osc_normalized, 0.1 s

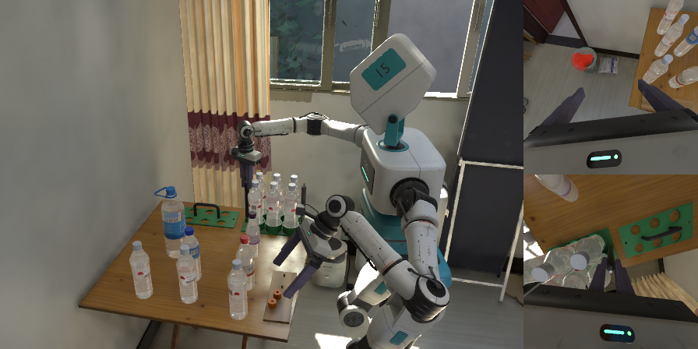R 560 -400 879, 0 0 -100, 79 -61 0, 19. L 432 362 1010, 57 10 -82, 17 -98 0, 128. Base. Camera 484 1401 1876, 1 -89 -46, -100 0 -1

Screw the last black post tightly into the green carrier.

[0.000, -0.003, 0.000, -0.001, 0.000, -0.333, 0.99, 0.000, 0.000, 0.000, 0.000, 0.000, 0.000, -1.00, 0.000, 0.000, 0.000]
